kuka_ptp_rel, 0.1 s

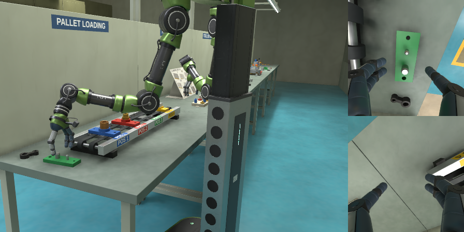R joints 23 3 120 -42 -108 -120, 401 -434 168, 0 0 -100, 21 98 0, 80, tips 0 -49 145, 12 48 147, -12 48 147. L joints 53 12 91 -33 -80 -124, 335 650 66, 1 0 -100, -34 94 -1, 81, tips 0 50 145, 12 -49 147, -12 -48 147. Torso joints 747. Base. Camera -764 1326 525, 58 -78 -24, -80 -61 3

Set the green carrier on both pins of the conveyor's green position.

R: GRIP(80.2)
L: PTP_REL {A1 0.00, A2 -0.13, A3 -0.71, A4 -0.08, A5 0.71, A6 0.46}
L: GRIP(80.0)
L: SET_thumb({thumb_x 0.0, thumb_y -2.5, thumb_z 0.0})
L: SET_index({index_x 0.0, index_y 2.7, index_z 0.0})
L: SET_middle({middle_x 0.0, middle_y 1.5, middle_z 0.1})
